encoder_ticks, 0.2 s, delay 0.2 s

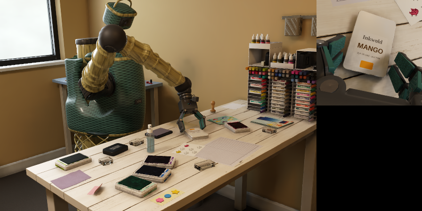R joints 128 27 51 128 -102 -77 132, 640 -110 25, 45 -33 -83, -58 -81 0, 95. Torso joints 412. Base. Camera 1506 -1471 542, -60 76 -24, 79 61 -3
3502,2359,2633,3510,888,1171,3550,95,412,0,0,2048

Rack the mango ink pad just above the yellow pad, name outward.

3501,2361,2636,3510,888,1169,3549,72,412,0,0,2048
